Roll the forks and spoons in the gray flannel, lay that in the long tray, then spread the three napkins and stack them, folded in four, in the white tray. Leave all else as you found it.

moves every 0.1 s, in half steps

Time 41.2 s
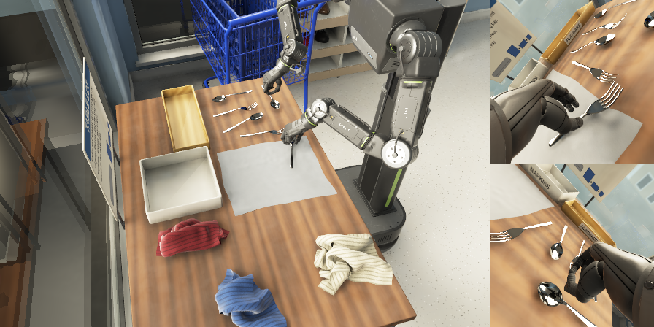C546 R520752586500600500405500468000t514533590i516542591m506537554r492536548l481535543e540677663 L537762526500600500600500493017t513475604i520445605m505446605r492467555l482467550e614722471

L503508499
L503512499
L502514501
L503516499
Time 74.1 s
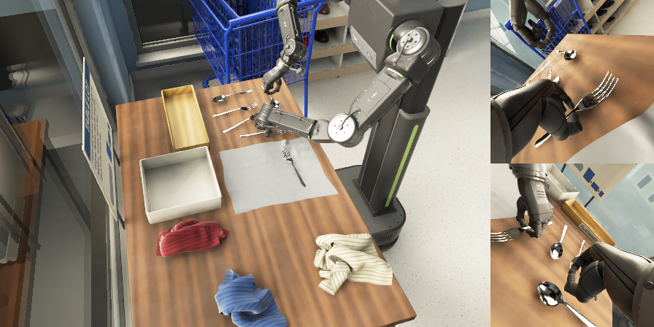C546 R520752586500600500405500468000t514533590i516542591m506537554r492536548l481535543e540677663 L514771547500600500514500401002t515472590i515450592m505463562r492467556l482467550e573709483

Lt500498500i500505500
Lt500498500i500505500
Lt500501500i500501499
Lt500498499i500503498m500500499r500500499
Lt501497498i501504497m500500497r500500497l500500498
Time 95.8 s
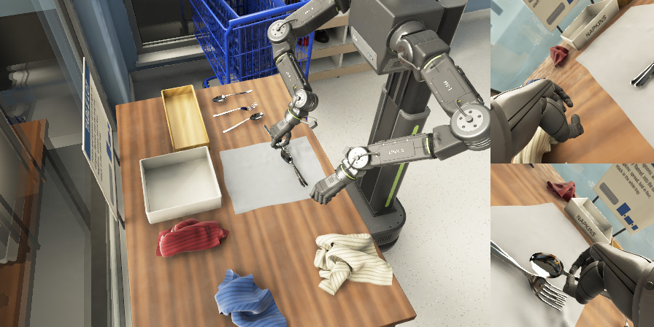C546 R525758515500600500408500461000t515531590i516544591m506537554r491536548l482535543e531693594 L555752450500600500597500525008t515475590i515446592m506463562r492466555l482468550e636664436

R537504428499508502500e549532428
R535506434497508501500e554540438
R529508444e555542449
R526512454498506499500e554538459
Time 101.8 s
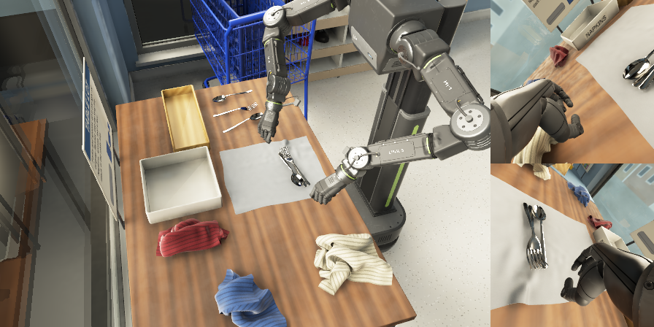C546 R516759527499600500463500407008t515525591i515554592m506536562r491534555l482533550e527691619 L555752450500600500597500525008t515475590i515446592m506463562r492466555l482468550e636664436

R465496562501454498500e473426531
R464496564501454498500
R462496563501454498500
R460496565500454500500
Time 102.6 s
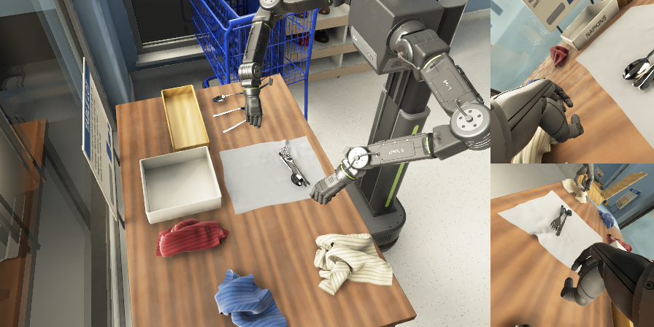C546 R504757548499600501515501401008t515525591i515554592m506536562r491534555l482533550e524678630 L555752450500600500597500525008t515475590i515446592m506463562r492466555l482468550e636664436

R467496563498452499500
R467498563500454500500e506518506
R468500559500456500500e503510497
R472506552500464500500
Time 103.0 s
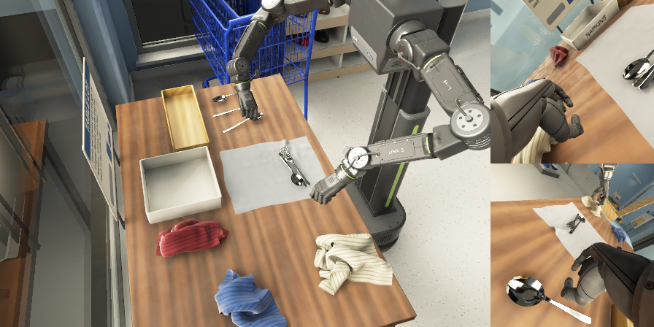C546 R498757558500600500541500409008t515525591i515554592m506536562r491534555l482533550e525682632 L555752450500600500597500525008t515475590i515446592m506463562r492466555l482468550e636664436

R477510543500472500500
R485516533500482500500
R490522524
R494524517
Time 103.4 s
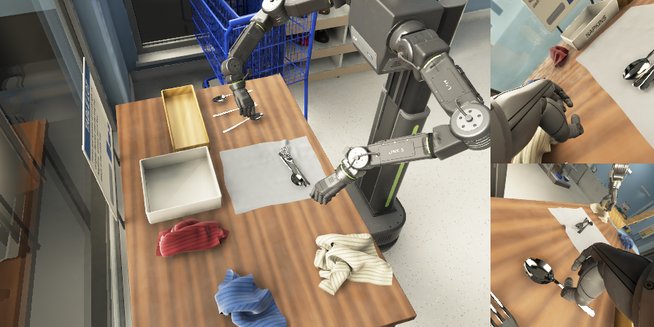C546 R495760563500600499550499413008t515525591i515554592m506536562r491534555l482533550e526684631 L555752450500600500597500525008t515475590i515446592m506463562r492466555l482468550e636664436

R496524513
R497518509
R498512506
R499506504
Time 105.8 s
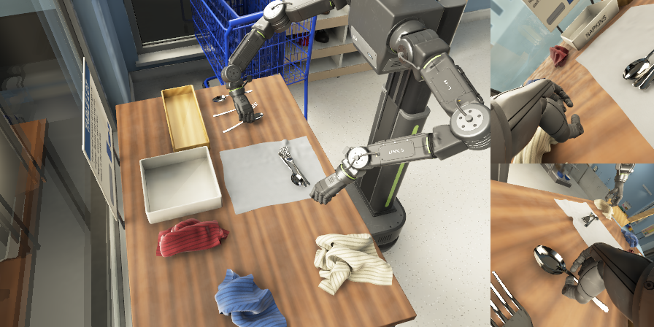C546 R495769564500600500550500413001t515529591i516549592m506536562r491534555l482533550e528689628 L555752450500600500597500525008t515475590i515446592m506463562r492466555l482468550e636664436

Ri500495500
Rt500502500i500495500
Rt500503500i501495500
Rt500500499i500499499
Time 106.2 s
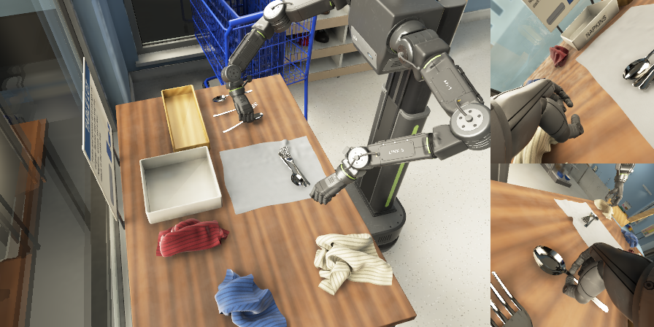C546 R495769564500600500550500413000t515530591i516545593m506536562r491534555l482533550e528689628 L555752450500600500597500525008t515475590i515446592m506463562r492466555l482468550e636664436

Rt500503497i500497497m500501499r500500499l501500499
Ri500497497m500500497r500500497l501500498
Rt501504498i501496498
Rm500500497l501500498
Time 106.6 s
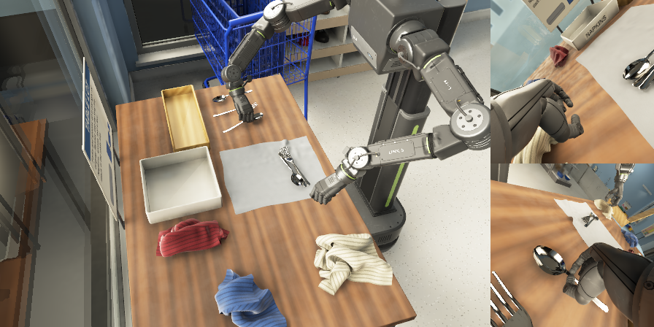C546 R495769564500600500550500413000t515531589i516544591m506536559r491534553l482533548e528689628 L555752450500600500597500525008t515475590i515446592m506463562r492466555l482468550e636664436

Rm500500497r500500498l500500498
Rr500500498
Rm500500497r500500498l500500498
hold
Rr500501498l501501498
Rm500501499
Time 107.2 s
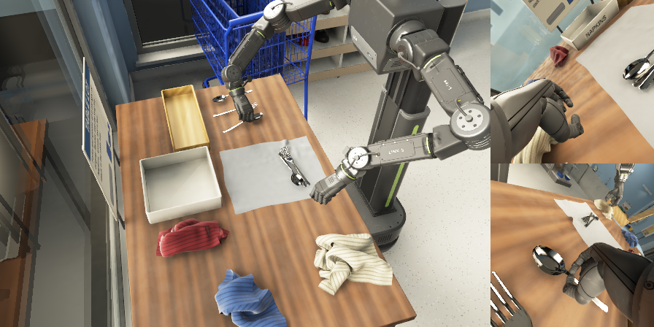C546 R495769564500600500550500413000t515530589i516544591m506537555r492534549l482534545e527689628 L555752450500600500597500525008t515475590i515446592m506463562r492466555l482468550e636664436

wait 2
R502498501r500501499l500501499
R502494501
R502490501
R501484503
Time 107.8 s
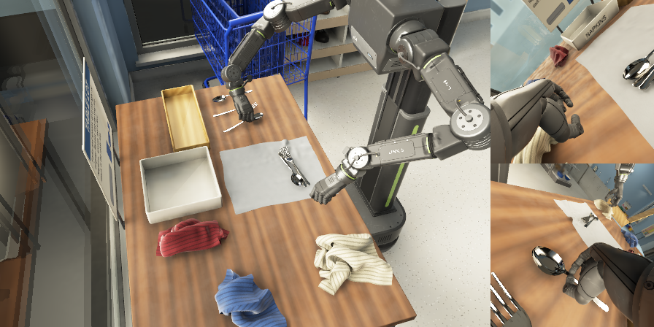C546 R495768564500600500550500413000t515530590i516544591m506537555r492535548l482535544e527689628 L555752450500600500597500525008t515475590i515446592m506463562r492466555l482468550e636664436

R501480503
R501478503
R501476503
R501476503e492482504
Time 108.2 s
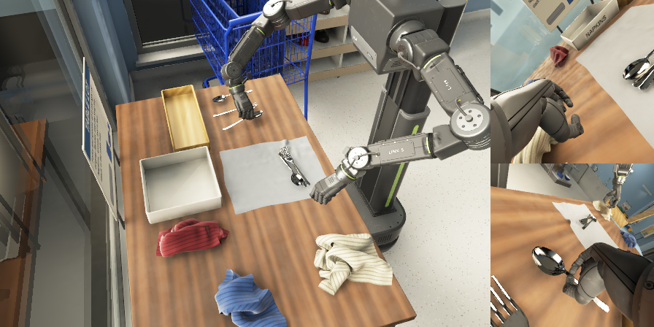C546 R495765564500600500550500413000t515530590i516544591m506537555r492535548l482535544e527687630 L555752450500600500597500525008t515475590i515446592m506463562r492466555l482468550e636664436

R501478503
R501480503
R501482503
hold
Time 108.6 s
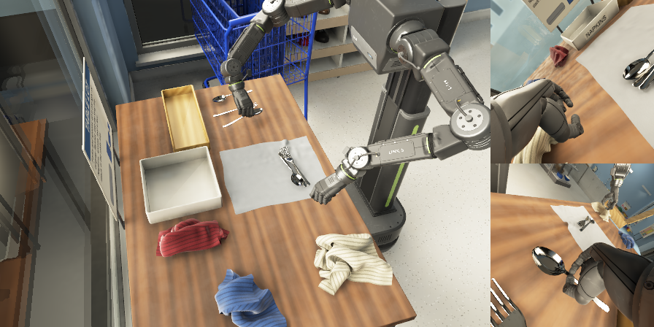C546 R495762564500600500550500413000t515530590i516544591m506537555r492535548l482535544e526685631 L555752450500600500597500525008t515475590i515446592m506463562r492466555l482468550e636664436

R502492501
hold
hold
R501498503
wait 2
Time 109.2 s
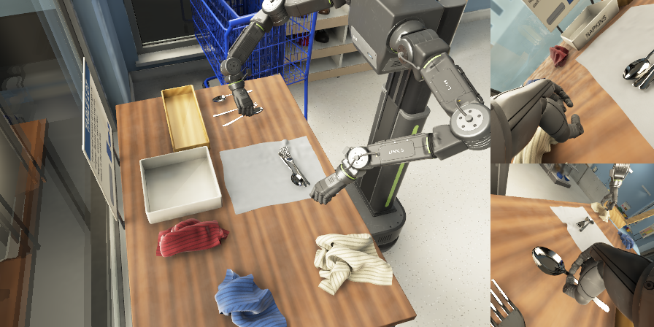C546 R495761564500600500550500413000t515530590i516544591m506537555r492535548l482535544e526684631 L555752450500600500597500525008t515475590i515446592m506463562r492466555l482468550e636664436

hold
R502496501
R503494499
R504492495
R506490489500502500500
R510488482500506500500
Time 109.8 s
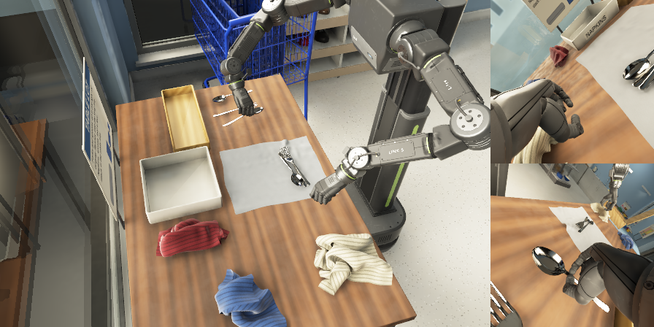C546 R495760563500600500550500413000t515530590i516544591m506537555r492535548l482535544e526684631 L555752450500600500597500525008t515475590i515446592m506463562r492466555l482468550e636664436

R515488475500512500500
R519488468500518500500
R523490463500524500500
R526492458500530500500
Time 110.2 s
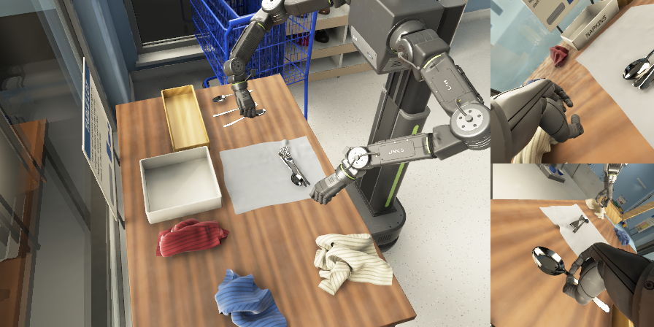C546 R497758558500600500542500409000t515530590i516544591m506537555r492535548l482535544e526683631 L555752450500600500597500525008t515475590i515446592m506463562r492466555l482468550e636664436

R528496453500536500500
R531498451498540499500e492482493
R532498447497540501500
R534498448497542501500
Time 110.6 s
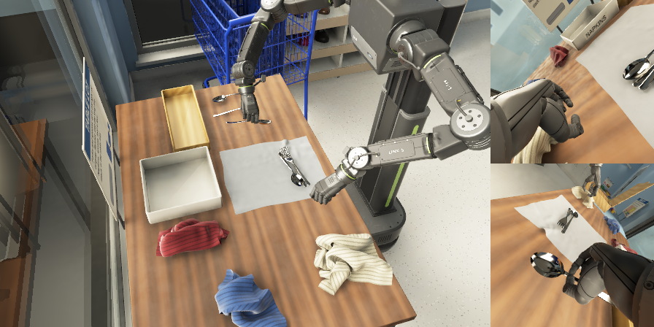C546 R502758550500600501521501402000t515530590i516544591m506537555r492535548l482535544e524680630 L555752450500600500597500525008t515475590i515446592m506463562r492466555l482468550e636664436

R534498448498542499500
R533498450498542499500
R533498450498542499500e483458450
R536496449500540500500e490484454
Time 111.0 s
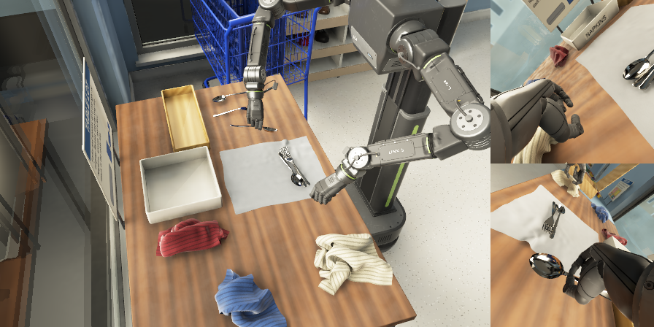C546 R507758541500600500497500400000t515530590i516544591m506537555r492535548l482535544e521673624 L555752450500600500597500525008t515475590i515446592m506463562r492466555l482468550e636664436

R536496449498542499500e501522471
R534496448498542499500
R532498449497544501500
R532498449497544501500
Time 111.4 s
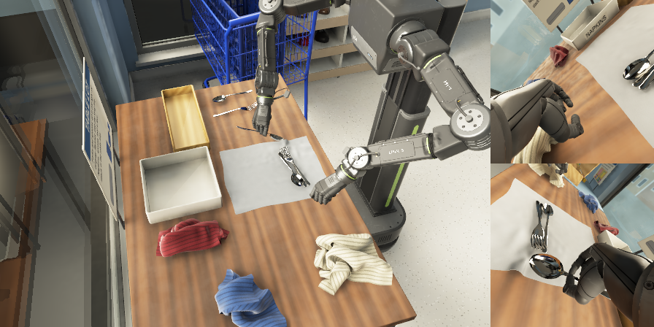C546 R513758532500600500474500403000t515530590i516544591m506537555r492535548l482535544e522679620 L555752450500600500597500525008t515475590i515446592m506463562r492466555l482468550e636664436

R530498449499544502500
R530498447499544502500
R530498447500544500500
R532500449500542500500t501504499
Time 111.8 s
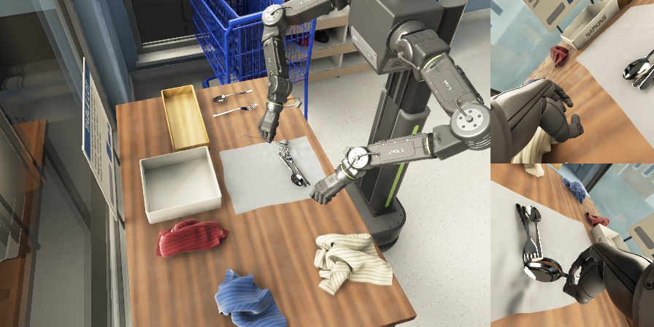C546 R517758523500600500451500413000t515532589i516544592m506537555r492535548l482535544e526689615 L555752450500600500597500525008t515475590i515446592m506463562r492466555l482468550e636664436

R533498450499542502500i500496498e522538440
R533498450499542502500e523534436
R534498448497542501500e525532430
R534498448497542501500i501495497
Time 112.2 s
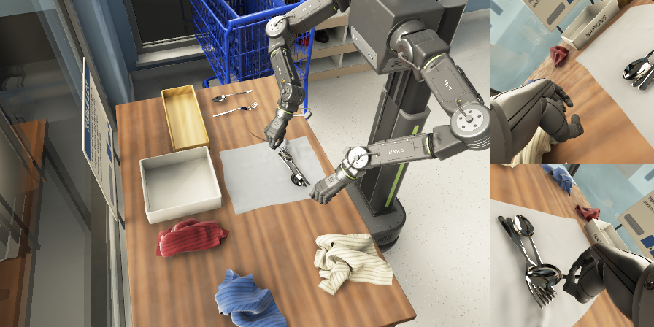C546 R522758514500600500432500427000t516533589i516544592m506537555r492535548l482535544e529695605 L555752450500600500597500525008t515475590i515446592m506463562r492466555l482468550e636664436

R533500450500542500500
R532498449500542500500
R532500449500542500500
R533500452499540502500t500503499
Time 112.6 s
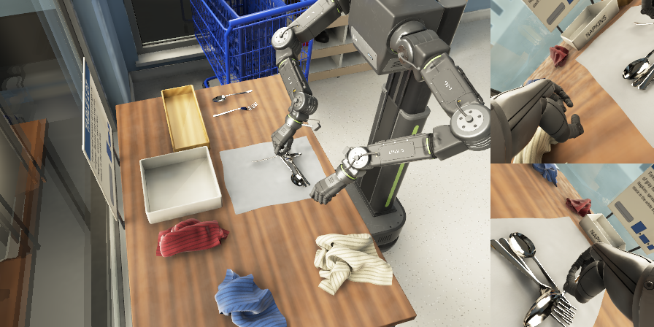C546 R527758505501600500416500446000t516533589i516542591m506537555r492535548l482535544e535700592 L555752450500600500597500525008t515475590i515446592m506463562r492466555l482468550e636664436

R532502454501538503500
R528504459499532502500
R524508466499526502500
R519512475500520500500t500503499i501496498
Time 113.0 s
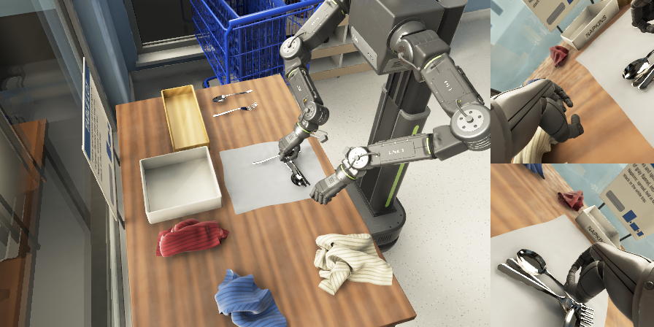C546 R532759498500600500407500462000t515533589i516542591m506537555r492535548l482535544e542702581 L555752450500600500597500525008t515475590i515446592m506463562r492466555l482468550e636664436

R515514482500514500500
R510518489e520500473
R509522492
R506522496
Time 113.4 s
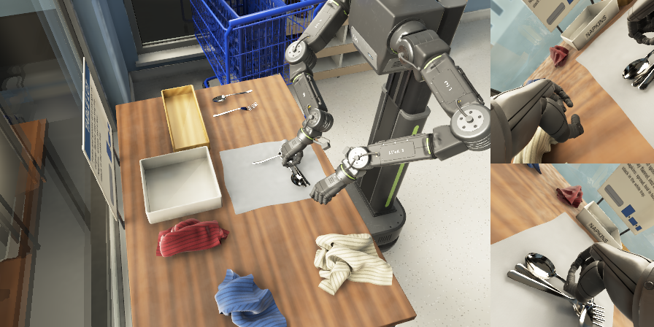C546 R534762495500600500405500469000t515533589i517542591m506537555r492535548l482535544e546703576 L555752450500600500597500525008t515475590i515446592m506463562r492466555l482468550e636664436

R505522497e520514492
R505516497e521518494
R503514499e520518496
R502510501
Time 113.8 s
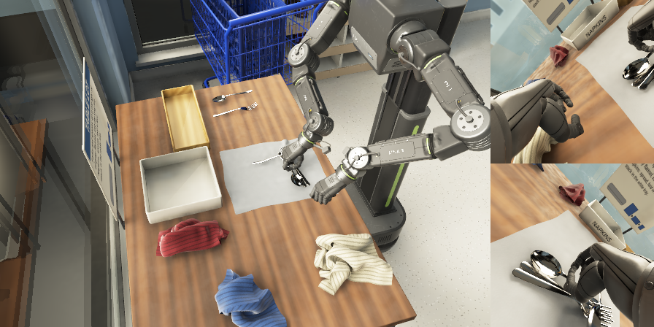C546 R534765494500600500405500469000t515533589i517542591m506537555r492535548l482535544e549705576 L555752450500600500597500525008t515475590i515446592m506463562r492466555l482468550e636664436

R501506503
hold
hold
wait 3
R501496503t500502499i500497498l500500501
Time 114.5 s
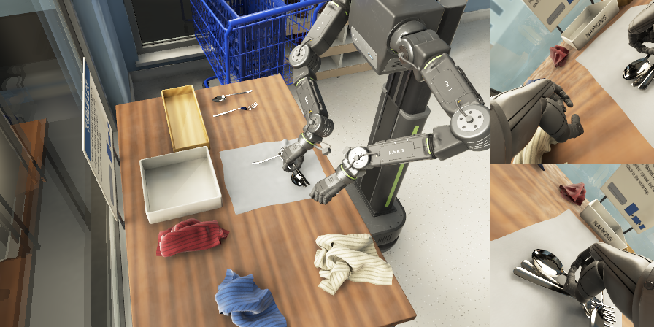C546 R535766494500600500405500469000t515533589i517542591m506537555r492535548l482535544e550706576 L555752450500600500597500525008t515475590i515446592m506463562r492466555l482468550e636664436

R501492503t500499500i500503499m500499503r500499502l501499502
R501484503t499494501i499509500m500500505r500499505l500498504
R501478503t499493501i498510500m500500505r500499504l501498504
R501474503m499500505l501498503
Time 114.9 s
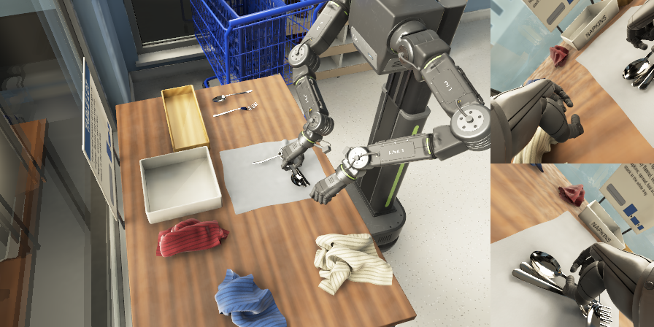C546 R534764494500600500405500469003t514528590i515551591m506537560r492534553l483533548e549706576 L555752450500600500597500525008t515475590i515446592m506463562r492466555l482468550e636664436

R501472503500496500500r500500502l500499502
R498472506500490500500l500500501
R497476509500482500500m500500501r500500502e473486518
R493484515500472500500l500501501
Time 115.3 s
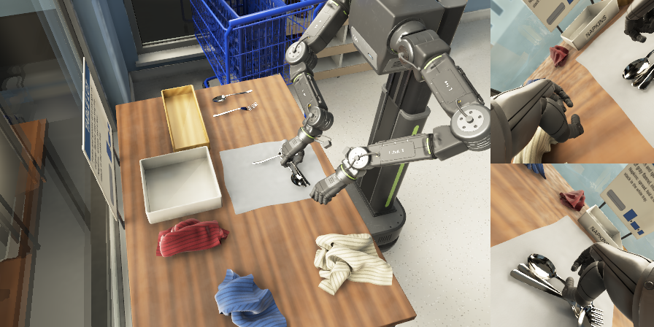C546 R534760494500600500406500465006t514526590i515553591m505537562r492534554l482532549e547704578 L555752450500600500597500525008t515475590i515446592m506463562r492466555l482468550e636664436

R493490521500462500500
R491494522500456500500
R492496523500454500500
R491496522500452500500
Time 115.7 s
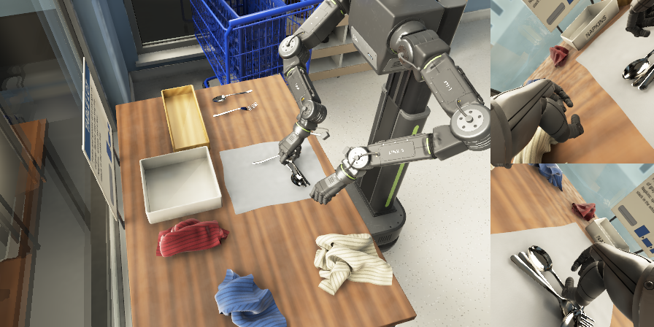C546 R533759497500600500417500444006t514526590i515553591m505537562r492534555l482533550e541703585 L555752450500600500597500525008t515475590i515446592m506463562r492466555l482468550e636664436

R491496522500452500500
R491496522498452499500e465476543
R491496522498452499500
R490496524498452499500
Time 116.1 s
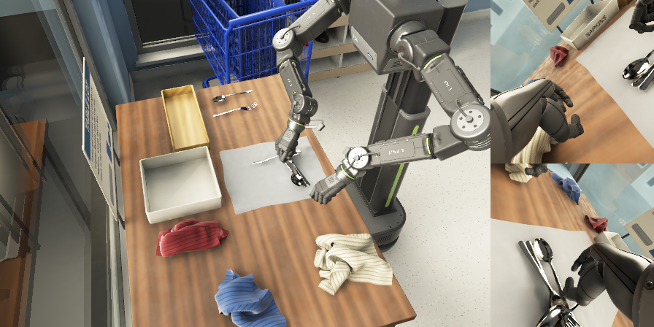C546 R531759501499600500438499421006t514526590i515553591m505537562r492534555l482533550e535699592 L555752450500600500597500525008t515475590i515446592m506463562r492466555l482468550e636664436

R490496524500454500500
R490496524500454500500
R492496523501452498500
R491496522501452498500
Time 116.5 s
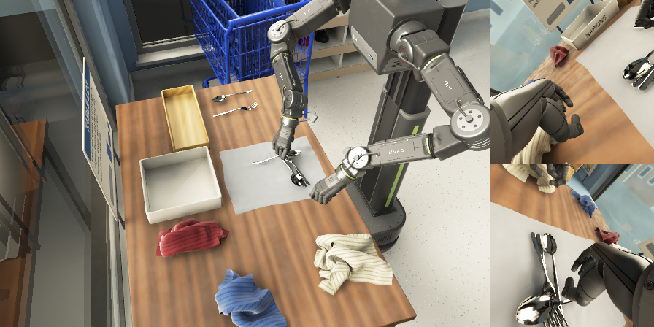C546 R529758505499600500462500408006t514526590i515553591m505537562r492534555l482533550e530695598 L555752450500600500597500525008t515475590i515446592m506463562r492466555l482468550e636664436

R490498524501452498500
R491496522500452500500e476452509
R491496522500452500500
R491496522500452500500
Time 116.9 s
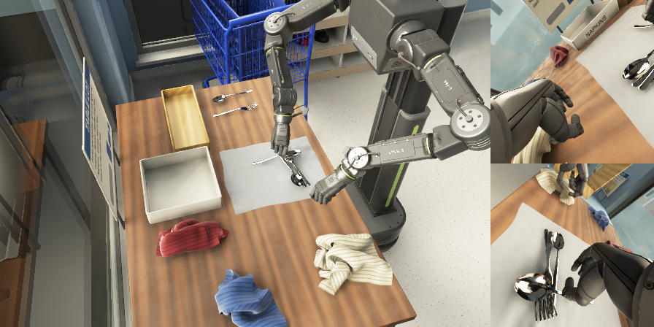C546 R528758508499600500489500401006t514526590i515553591m505537562r492534555l482533550e526688601 L555752450500600500597500525008t515475590i515446592m506463562r492466555l482468550e636664436

R490496524501454498500
R491498522500458500500
R491502520500462500500
R495508515500468500500
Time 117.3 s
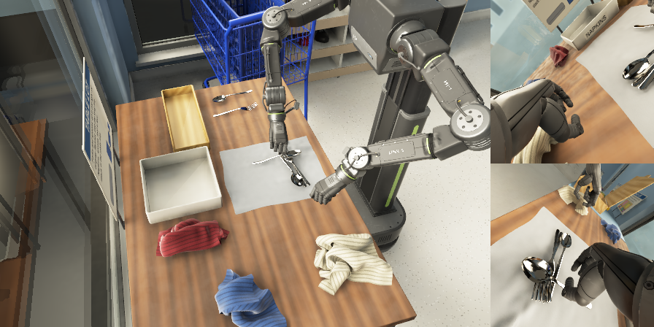C546 R526758511499600500513500401006t514526590i515553591m505537562r492534555l482533550e524682601 L555752450500600500597500525008t515475590i515446592m506463562r492466555l482468550e636664436

R496514511498476499500
R500520506
R501522504500494500500
R501518503
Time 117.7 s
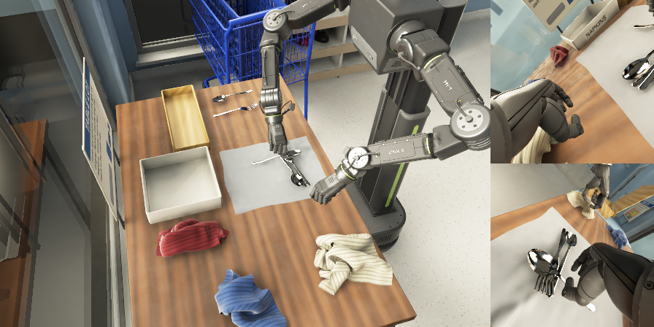C546 R525762512500600500521500402006t514526590i515553591m505537562r492534555l482533550e525685601 L555752450500600500597500525008t515475590i515446592m506463562r492466555l482468550e636664436

R503514503
hold
R501502503
hold
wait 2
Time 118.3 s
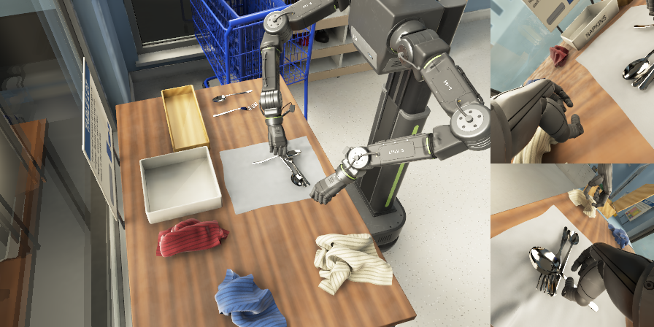C546 R525763512500600500521500402006t514526590i515553591m505537562r492534555l482533550e526686600 L555752450500600500597500525008t515475590i515446592m506463562r492466555l482468550e636664436

R501500503
R501502503
R501506503e502502494
R499510502e503504492
R499514502
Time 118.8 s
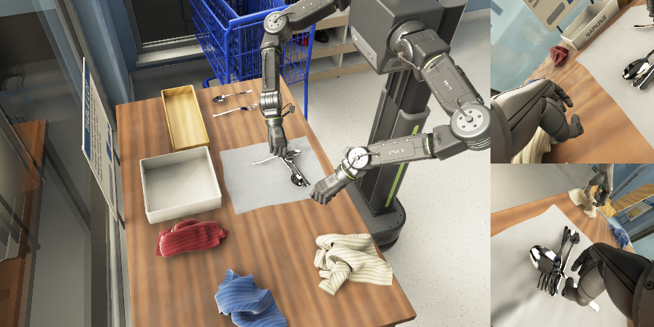C546 R525764512500600500521500402006t514526590i515553591m505537562r492534555l482533550e526686600 L555752450500600500597500525008t515475590i515446592m506463562r492466555l482468550e636664436

R499514502
R499514502
R499514502
R499512502
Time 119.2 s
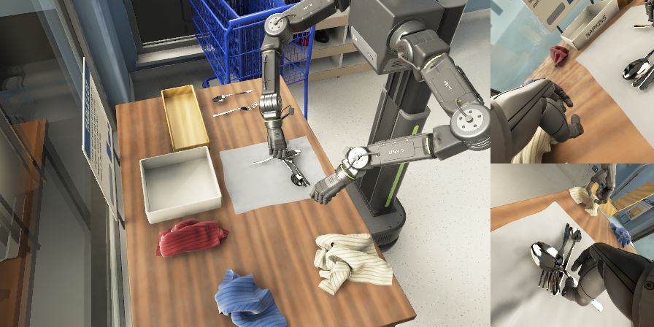C546 R525767512500600500521500402006t514526590i515553591m505537562r492534555l482533550e527688599 L555752450500600500597500525008t515475590i515446592m506463562r492466555l482468550e636664436

hold
hold
hold
Rt500502500i500498500
Rt500505500i500495500
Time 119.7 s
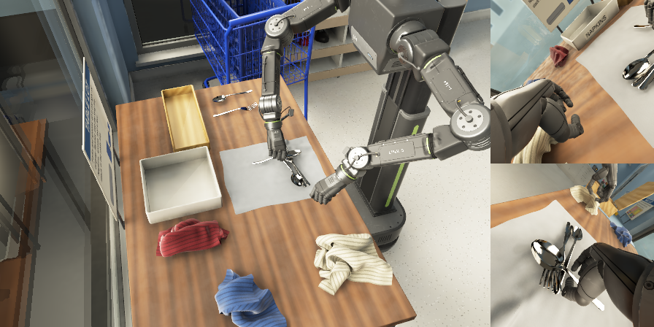C546 R524768512500600500521500402006t514526590i515552591m505537562r492534555l482533550e527689599 L555752450500600500597500525008t515475590i515446592m506463562r492466555l482468550e636664436

hold
Ri500495500
Rt500502500i500495500
Rt500502500i500495500
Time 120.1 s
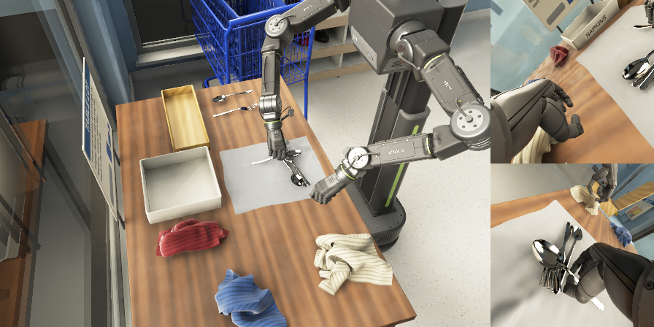C546 R525768512500600500521500402000t514531590i515547592m505537562r492534555l482533550e527689599 L555752450500600500597500525008t515475590i515446592m506463562r492466555l482468550e636664436

R501500503t500499499i500499499
Rt501502498i501498497m500500499r500500499l500500499
Rt501503498i501497497m500500497r500500497l500500498
Rt501504498
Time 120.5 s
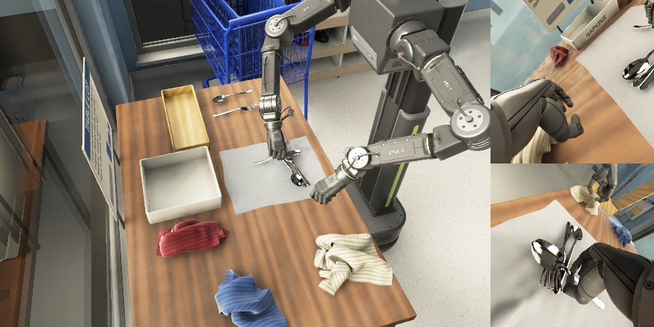C546 R524768512500600500521500402000t515531590i516546591m505537561r492534554l482533549e527689599 L555752450500600500597500525008t515475590i515446592m506463562r492466555l482468550e636664436

Rm500500497l501500498
Rm500500497r500500498l501500498
Rt500503499r500500498
Ri500497499m500500497r500500498l500500498
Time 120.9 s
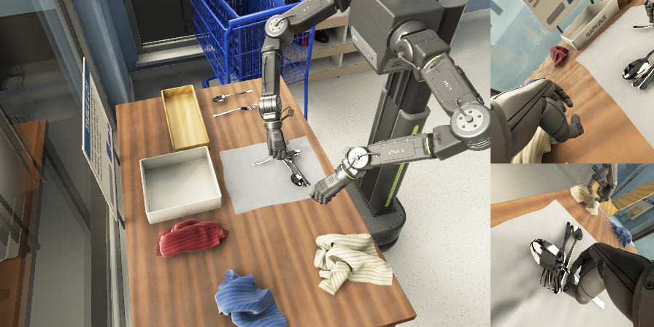C546 R524768512500600500521500402000t515531589i516546591m505537557r492534551l483533546e527689599 L555752450500600500597500525008t515475590i515446592m506463562r492466555l482468550e636664436

Rr500500498
hold
Rm500501498r500501499l500501499
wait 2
R501496503r499501499l500501499
R501492503
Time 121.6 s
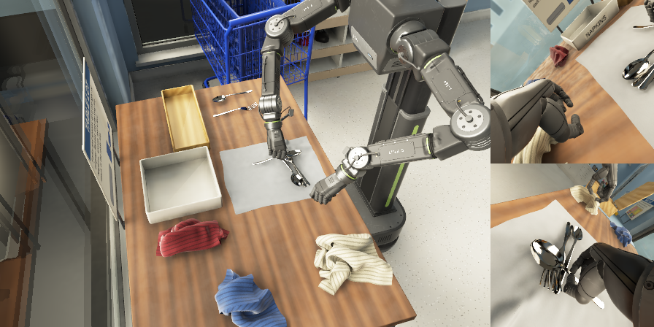C546 R524768512500600500521500402000t514531589i516545591m505538554r492535549l482534544e527689599 L555752450500600500597500525008t515475590i515446592m506463562r492466555l482468550e636664436

R501486503
R502482501
R502478501
R501476503t501503499
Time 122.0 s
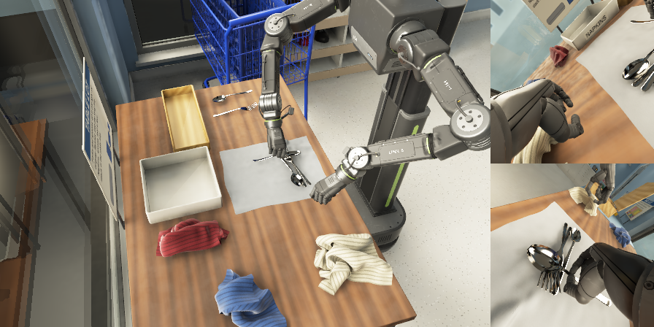C546 R524766512500600500521500402000t514532589i516545591m505538554r491535548l482535544e527688599 L555752450500600500597500525008t515475590i515446592m506463562r492466555l482468550e636664436

R503474503
R503476503
R501480503
R501486503t501504498
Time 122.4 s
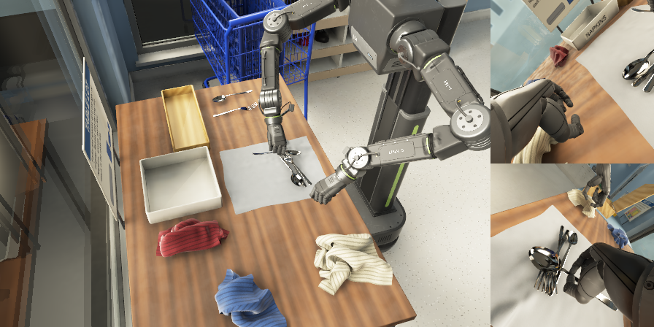C546 R525762512499600500521500402000t515532590i516545591m505538554r491535548l482535544e525685600 L555752450500600500597500525008t515475590i515446592m506463562r492466555l482468550e636664436

hold
Ri500497499
Rt500503498
hold
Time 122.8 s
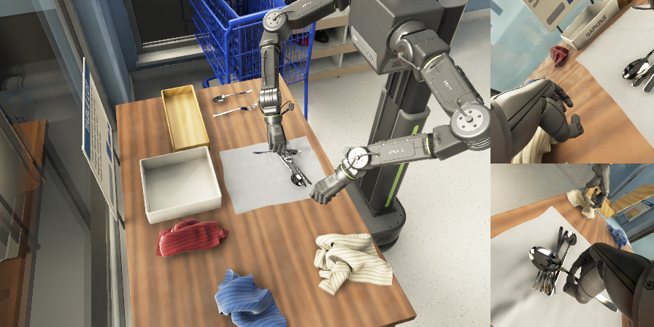C546 R524761512500600500521500402000t515532590i516545591m505538554r491535548l482535544e525685601 L555752450500600500597500525008t515475590i515446592m506463562r492466555l482468550e636664436

hold
R502496501
R502494501
R503492499500502500500
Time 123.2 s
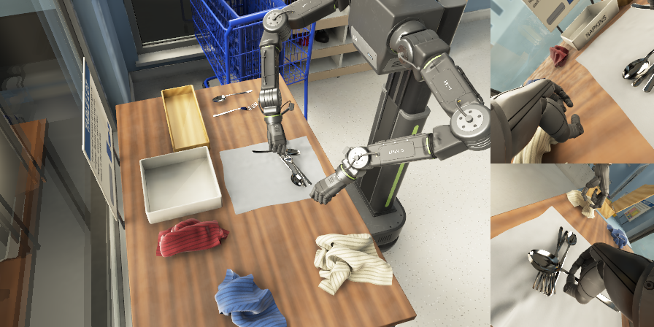C546 R524761512500600500521500402000t515532590i516545591m505538554r491535548l482535544e525685601 L555752450500600500597500525008t515475590i515446592m506463562r492466555l482468550e636664436

R505492497500506500500
R506492496500512500500e496484488
R507492492500518500500
R508492490500526500500
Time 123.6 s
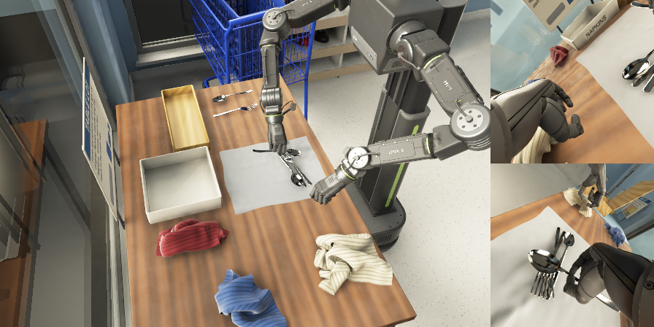C546 R525760511500600500516500401000t515532590i516545591m505538554r491535548l482535544e525682599 L555752450500600500597500525008t515475590i515446592m506463562r492466555l482468550e636664436

R510494489500532500500
R513496487498538499500
R513498487498542499500
R513500485498544499500
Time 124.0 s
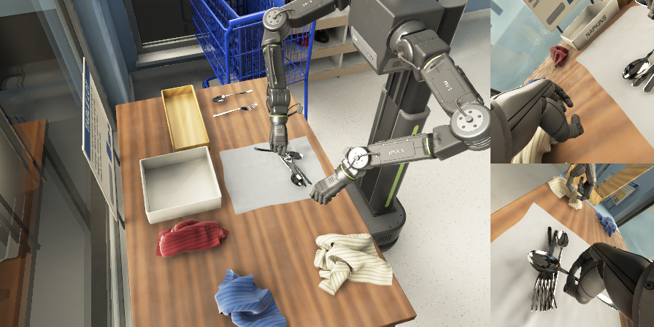C546 R527760508500600500496500400000t514532590i516545591m505538554r491535548l482535544e525682598 L555752450500600500597500525008t515475590i515446592m506463562r492466555l482468550e636664436

R511498485499544502500
R511498485499546502500
R509498484499546502500e519536487
R511500485498546499500
